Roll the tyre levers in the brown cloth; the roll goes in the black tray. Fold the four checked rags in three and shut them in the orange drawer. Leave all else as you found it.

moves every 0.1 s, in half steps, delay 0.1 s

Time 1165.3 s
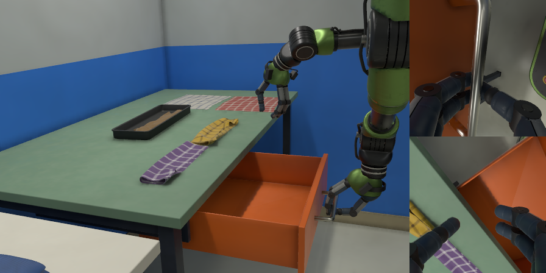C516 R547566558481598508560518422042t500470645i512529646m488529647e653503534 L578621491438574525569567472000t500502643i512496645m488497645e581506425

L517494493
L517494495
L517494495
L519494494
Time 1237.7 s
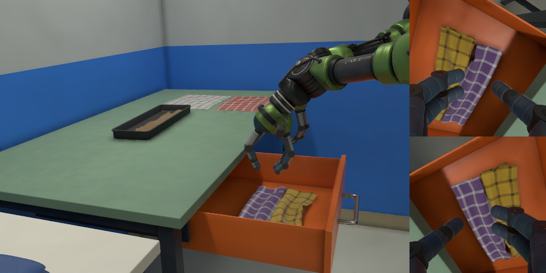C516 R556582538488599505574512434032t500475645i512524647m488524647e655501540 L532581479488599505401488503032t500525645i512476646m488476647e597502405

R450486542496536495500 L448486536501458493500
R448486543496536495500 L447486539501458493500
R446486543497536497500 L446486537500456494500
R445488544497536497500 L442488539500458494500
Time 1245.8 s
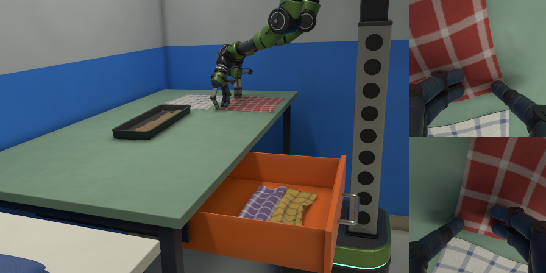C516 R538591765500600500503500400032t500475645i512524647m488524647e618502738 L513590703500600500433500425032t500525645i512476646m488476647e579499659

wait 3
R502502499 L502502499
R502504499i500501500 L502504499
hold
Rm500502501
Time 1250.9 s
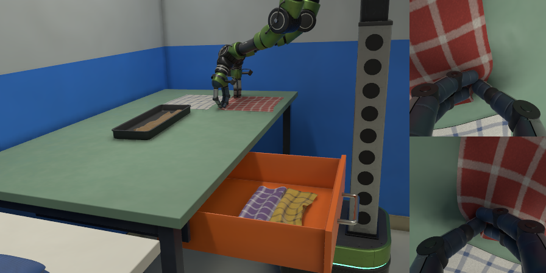C516 R537591764500600500503500400000t500501642i512507645m488513645e617502737 L514591704500600500433500426000t500502644i512492646m488484645e579499659

R505506496
hold
L504504498
hold
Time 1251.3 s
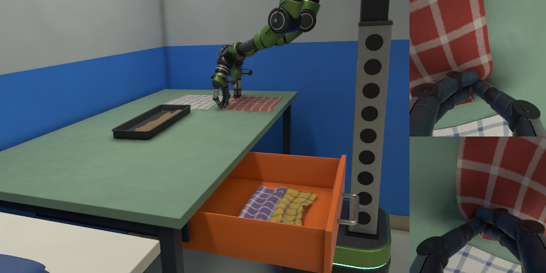C516 R538591763500600500503500400000t500501642i512507645m488513645e617502737 L514591704500600500433500426000t500502644i512492646m488485645e579499659

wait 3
R506500498499500503500 L504500498503500501500
R506492498498500505500 L504492498505500502500
R507480497497500508500 L506480498510500504500
R507464497496500512500 L507466497514500507500
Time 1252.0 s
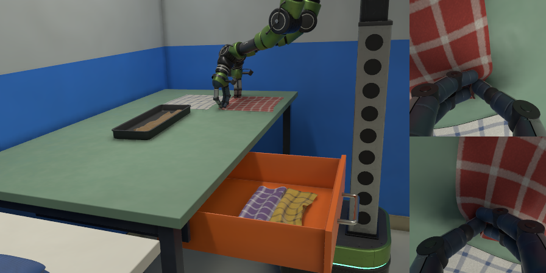C516 R538591763498600499503499400000t500501642i512507645m488513645e619503737 L515591704500600501433501426000t500502644i512491647m488487645e580500658

R509456496493500516500 L507456495516500508500
R509454496494500518500 L508454494518500508500
R507462497495500513500 L507462495515500505500
R504472498496500510500 L504474498510500504500
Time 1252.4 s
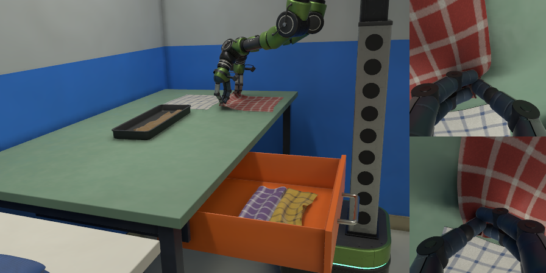C516 R539584762490599496503496400000t500501642i512507645m488513645e627505737 L515584704495599510433505426000t500501644i512491647m488487644e586503651

R502484499 L502484499
L500494500503500501500
hold
L502498499
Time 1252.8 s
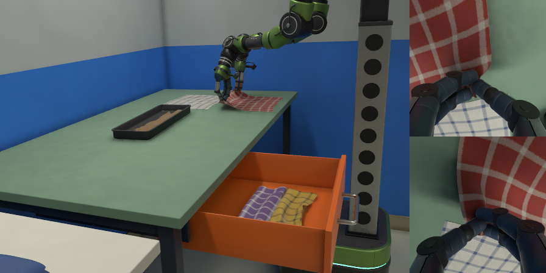C516 R539582762487599494504495400000t500501642i512507645m488513645e630505737 L515581704494599514433506426000t500501644i512491647m488487644e589504648

hold
hold
hold
hold
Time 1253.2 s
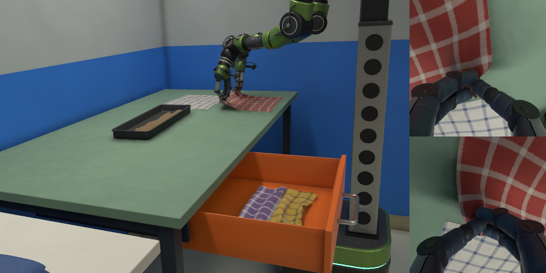C516 R539582762487599494504495400000t500502642i512507645m488512645e630505737 L516581704494599514433506426000t500501644i512491647m488488644e589504648

R502494499501500502500 L502494499
R503486497 L501488497503500501500
R504474494500500506500 L504476494504502505500
R507462491501502508500 L505464491506502508500
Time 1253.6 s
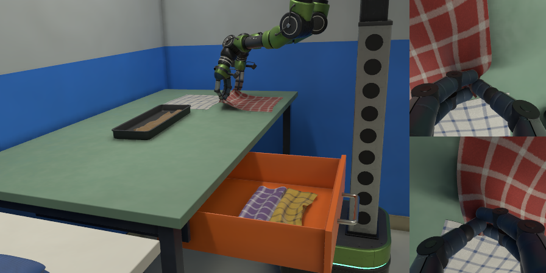C516 R539581762486599494504495400000t500502642i512507645m488512645e631505736 L515580704494599514433507426000t500501644i512491647m488488644e589504648

R509446490501502513500 L509446490508502510500
R510432487500504515500i500492497m500494498 L508432488510502513500
R510434487500502515500 L508434488509502511500
R507454491t500507496 L505456491
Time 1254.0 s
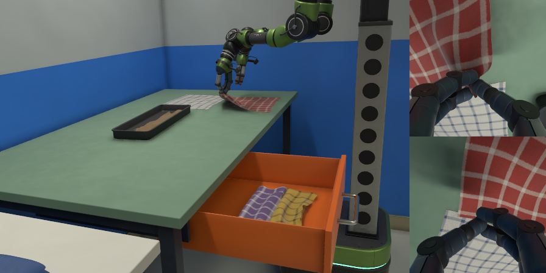C516 R540572761479598495503495400000t500502642i512507645m488509644e636506736 L516572702488598519432506427000t500501644i512491647m488488644e594505643

L503478497504500505500
hold
Rt500504498i500494498m500497499
Rt500497501i500499500m500502501 L502498499500500500500
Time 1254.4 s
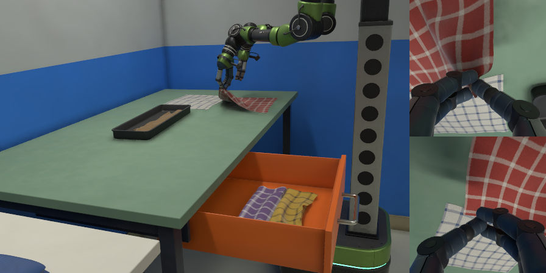C516 R540568760476597495503496400000t500502642i512507645m488509644e640506735 L517568702486597521431506428000t500501644i512491647m488488644e596506640

Rt500496502i500501500m500504501
Rm500503501
Rt500498501
Ri500499500
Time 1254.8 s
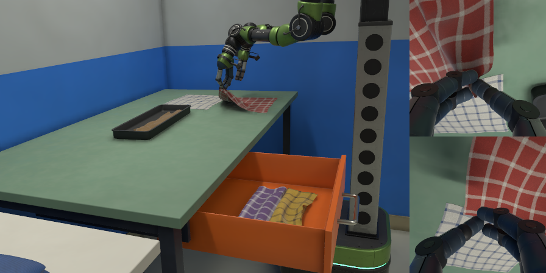C516 R540568760476597495503495400000t500499644i512508646m488512646e640506735 L517568702486597521431506428000t500501644i512491647m488488644e596506640

R497502499501500497500t500494501i500503500m500503500 L500502500
R494508496500500496500t500484502i500511501m500509501 L500504500
R488516492501500491500t500477502i500517501m500512501 L500510500497500499500
R482526488503502486500t500481501i500515501m500511501 L499516498497498497500
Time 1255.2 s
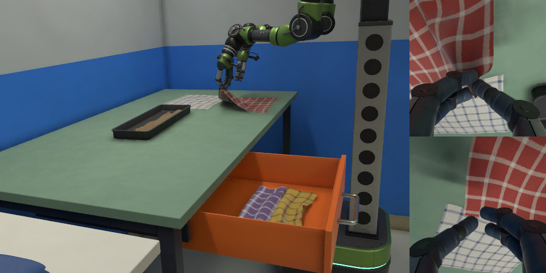C516 R540569760477597495503496400011t500488645i512514646m488517646e639506735 L517568702486597521431505428000t500501644i512491647m488488644e596506640

R475536487503502481500 L499524498496498495500
R470546484506502478500m500503500 L499530498495498493500
R466550481505502476500 L499532498493498494500
R466550481505502476500 L499534498493498494500
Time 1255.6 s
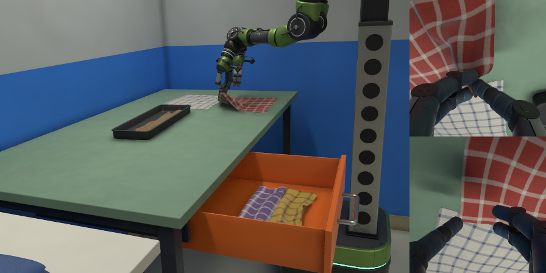C516 R536575758488599497501498400035t500473646i512526647m488526647e630505736 L516572702488598518432506427000t500501644i512491647m488488644e595506642

R472552485505502481500 L499540498492498492500
R480554489503502486500 L499548498492500492500
R491554493501502491500 L500550500491500493500
R496550495500500496500 L500546500491500493500
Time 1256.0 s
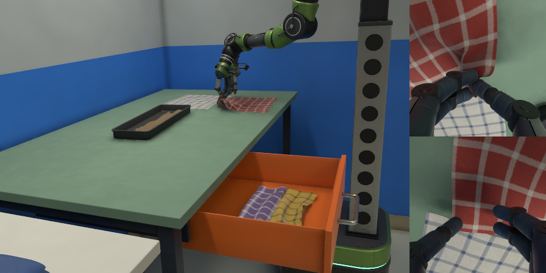C516 R531584755499600500500500400036t500473646i512526647m488526647e615502735 L516579701492599514433505426000t500501644i512491647m488488644e591505645

R499538498 L503538501493500494500
R499526498 L502526499494500496500
R502514499 L502514499497500497500
hold
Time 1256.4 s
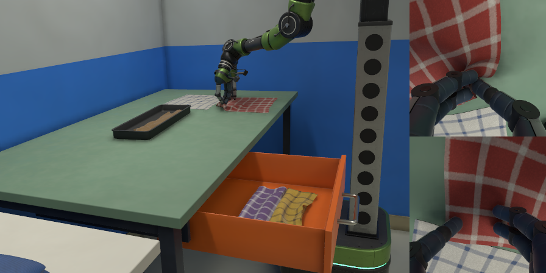C516 R531591755500600500500500400036t500473646i512526647m488526647e610499735 L516586701496599510433504426000t500501644i512491647m488488644e588504649

hold
hold
L502500499
hold
hold
hold
R502502499
Rt500500499
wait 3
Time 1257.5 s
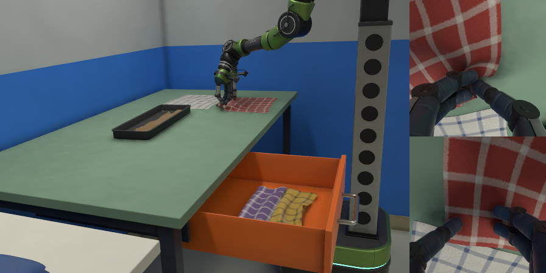C516 R531591755500600500500500400036t500473645i512526647m488526647e609499735 L516586701496599509433504426000t500501644i512491647m488488644e587503650

hold
R508500499
R516500496t500500501m500501500
R521502493
R523502493
R523502493
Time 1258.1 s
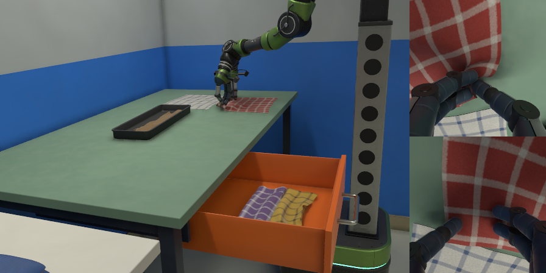C516 R532591755500600500500500400036t500473645i512526647m488526647e611500735 L516586701496600509433504426000t500501644i512491647m488488644e587503650

R523502493
R523502493
R525502492
R523502493t500499500
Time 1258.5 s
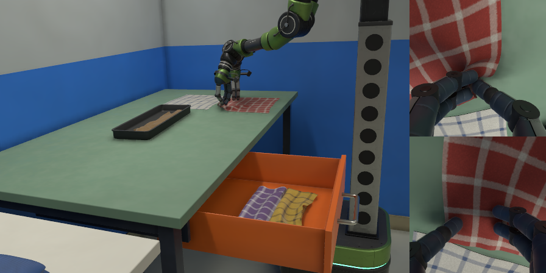C516 R535591754500600500500500400036t500473646i512526647m488526647e615501735 L516586701496600509433504426000t500501644i512491647m488488644e587503650

R523504493
R517504495
hold
R508502499
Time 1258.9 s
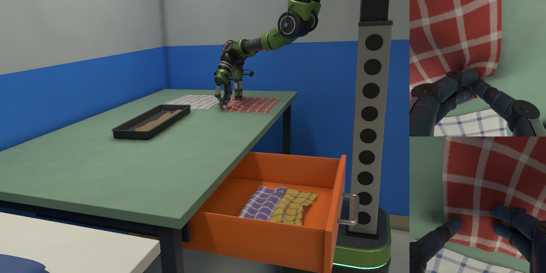C516 R538591753500600500500500400036t500473645i512526647m488526646e618503734 L516586701496599509433504426000t500501644i512491647m488488644e587503650

hold
hold
hold
R500496500
R496494502
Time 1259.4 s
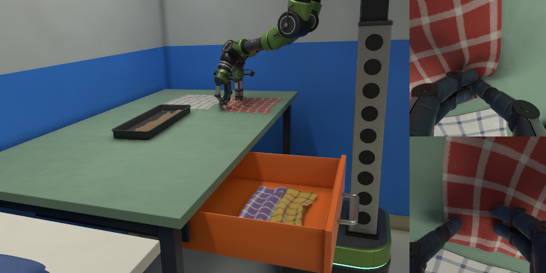C516 R539591752500600500500500400036t500472645i512526647m488526646e619503734 L516586701496599509433504426000t500501644i512491647m488488644e587503650

R491488504t500500501
R488482507t500501500
R487480505t500501500
R489482505
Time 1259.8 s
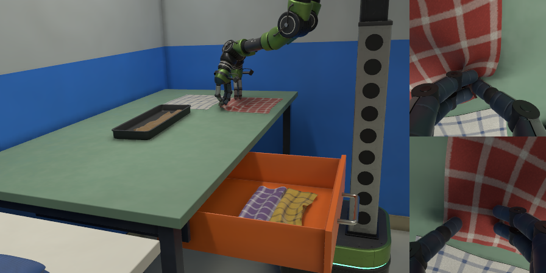C516 R537589753500600500500500400036t500473646i512526647m488526646e618502735 L516586701496600509433504426000t500501644i512491647m488488644e587503650

R493488503
hold
hold
hold
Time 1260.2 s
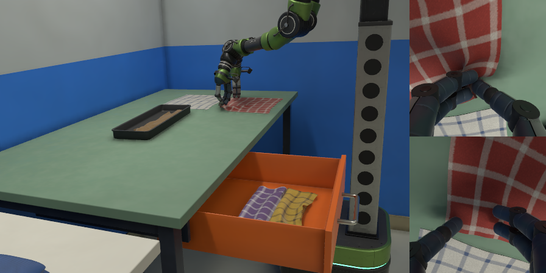C516 R536588754500600500500500400036t500473646i512526647m488526646e617502735 L516586701496600509433504426000t500501644i512491647m488488644e587503650

hold
R500500500
R499504503
R496508506
R496514510500498500500
R494516511
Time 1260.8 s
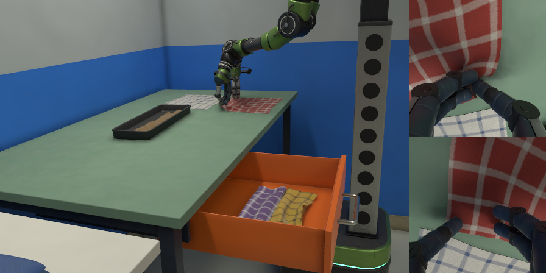C516 R535588754500600500500500400036t500473646i512526647m488526646e616502735 L516586701496600509433504426000t500501644i512491647m488488644e587503650

R492518512
R494514511500498500500
R495510509
hold
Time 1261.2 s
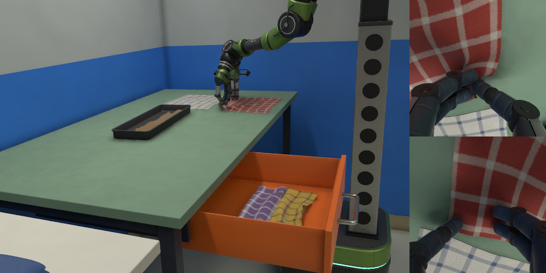C516 R533591756500600500501500400035t500474645i512526647m488526646e613501736 L516586701496600509433504426000t500501644i512491647m488488644e587503650

Rt500499500
Rt500498500m500499500
hold
Ri500499500
hold
Rt500498501
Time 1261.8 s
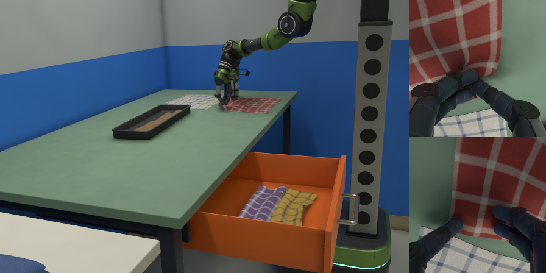C516 R533591757500600500502500400035t500474645i512526646m488526646e613500736 L516586701496599509433504426000t500501644i512491647m488488644e587503650

hold
hold
Rm500500501
hold
Rt500497501
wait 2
Rt500504500i500495500m500495500
R504504498t500505500
Rt500505500i500495500m500495500
Rt500505500i500495500m500495500
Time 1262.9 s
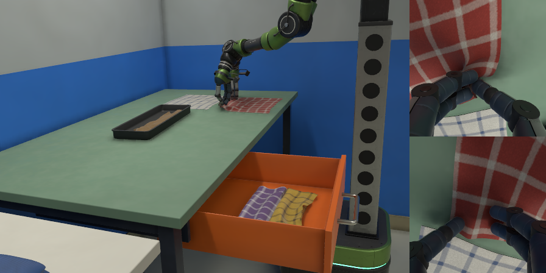C516 R533591757500600500502500400029t500476645i512522647m488522647e613501736 L516586701496599509433504426000t500501644i512491647m488488644e587503650

Rt500505500i500495500m500495500
R506506498t500505500i500495500m500495500
Rt500504500i500495500m500495500
Rt500504500i500495500m500495500
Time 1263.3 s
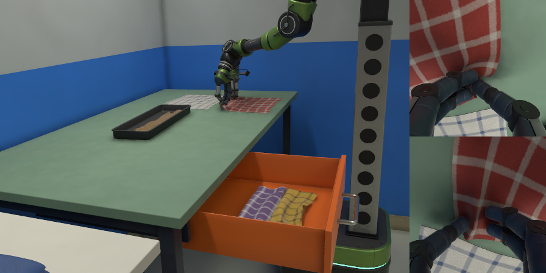C516 R533591757500600500502500400017t500482645i512517646m488517646e613501736 L516586701496599509433504426000t500501644i512491647m488488644e587503650

Rt500504500i500495500m500496500
Rt500504500i500495500m500496500
Rt500504500i500496500m500496500
Rt500503501i500496501m500496501
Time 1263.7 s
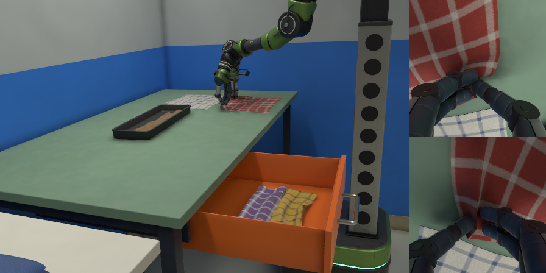C516 R533591757500600500502500400007t500487645i512511646m488511646e613501736 L516586701496599509433504426000t500501644i512491647m488488644e587503650

Rt500503501i500496501m500496501
Rt500503500i500495500m500496500
R504506500t500505500i500494500m500495500
Rt500501500i500494500m500494500
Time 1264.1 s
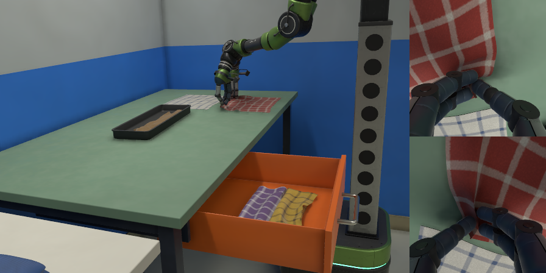C516 R533591757500600500502500400001t500490646i512507647m488507647e613501736 L516586701496599509433504426000t500501644i512491647m488488644e587503650

Ri500499500
R504506500t500503499i500497499m500497499
Rt500511496i500491496m500492496
Rt500519491i500485493m500487493
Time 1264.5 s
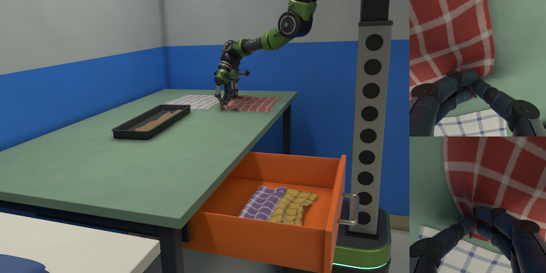C516 R533591757500600500502500400000t500489646i512506648m488506648e613501736 L516586701496599509433504426000t500501644i512491647m488488644e587503650

Rt500523488i500481491m500483491
R506504498i500482491
hold
hold
R505506496
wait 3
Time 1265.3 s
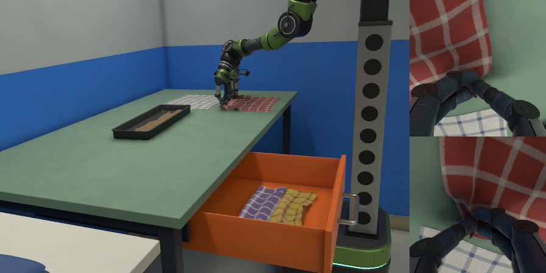C516 R533591757500600500502500400000t500491645i512505647m488505647e613501736 L516586701496600509433504426000t500501644i512491647m488488644e587503650

hold
R505506496
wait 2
R505504496
hold
R505506496
R505506496
hold
R505506496
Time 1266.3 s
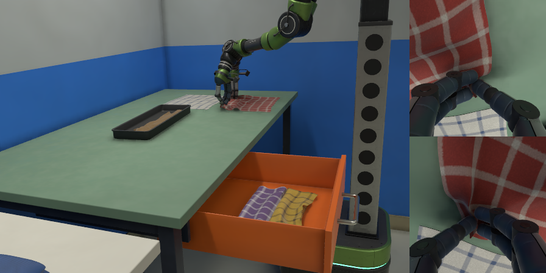C516 R533591756500600500502500400000t500491645i512505647m488505647e613501736 L516586701496599509433504426000t500501644i512491647m488488644e587503650

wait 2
R507500497498500501500 L501496497t500484490i500517492m500508497
R509492496497500503500 L501490497503500501500t500483490i500518492m500509497
R513478499497500508500 L500480496503500503500
R515464500496500510500 L501472493506500504500t500483490
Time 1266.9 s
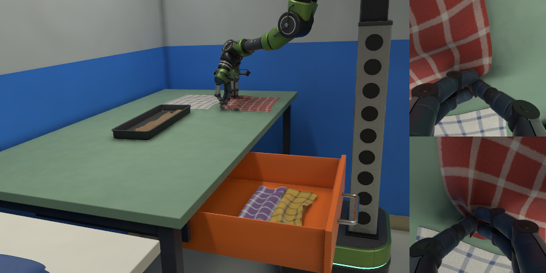C516 R534591756499600499502499400000t500491645i512505647m488505647e614501735 L516585701496599510433505426000t500501644i512492647m488488644e587504650

R517452499495500515500 L501466493506500504500i500518492
R520448501493500516500 L501464493508500503500
R520448501494500518500 L501464493508500503500
R517452499493498516500 L500466494506500504500
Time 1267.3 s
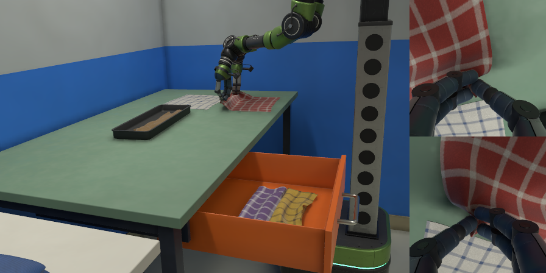C516 R536583756491600496502496400000t500491645i512505647m488506647e623504736 L516580700494599513433506426000t500501644i512492647m488488644e590505646

R513460501496498512500 L500472494506500504500
R511472500498500510500 L498480496
R506482500
R504492500499500503500
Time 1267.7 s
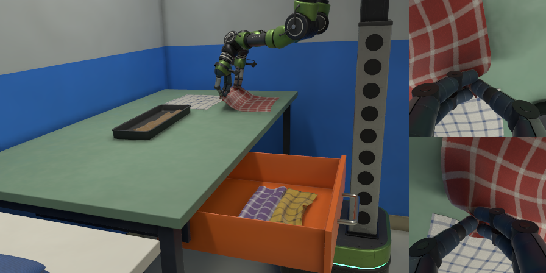C516 R538577756484598494502494400000t500491645i512504647m488506647e632506735 L515576700492598517433507426000t500501644i512492647m488488644e593505644

R502496499
hold
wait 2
R502494499 L504494498501500502500
R503488497501500502500 L505488496
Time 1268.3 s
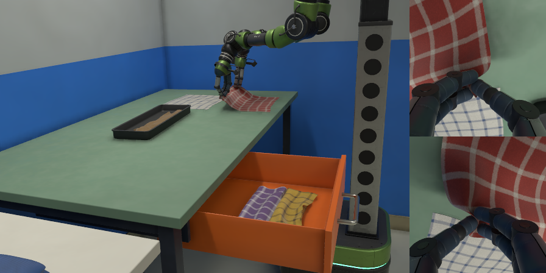C516 R538576756483598494503494400000t500491645i512504647m488506647e633506735 L515576700492598517433507426000t500501644i512492647m488488644e593505643

R505478496500500506500 L507478495504498505500
R508468492501500508500 L508466492505498507500
R511454491502500510500 L510454492508500508500
R512442488501500513500 L511440489508500510500
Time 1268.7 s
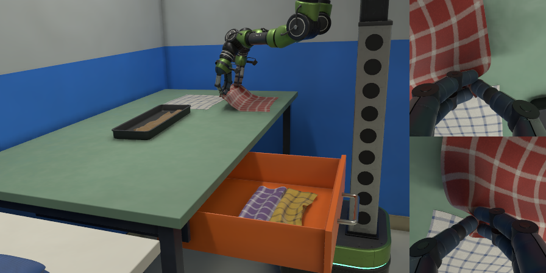C516 R538574755481598494503494400000t500491645i512504647m488506647e635506735 L516573699490598518433507426000t500501644i512492647m488488644e595506642

R514430486502502516500 L514432488509500511500
R514424486501502517500 L514424486511498515500
R514420486503502518500 L514420486511498515500
R512418486502500516500 L512418488511500515500
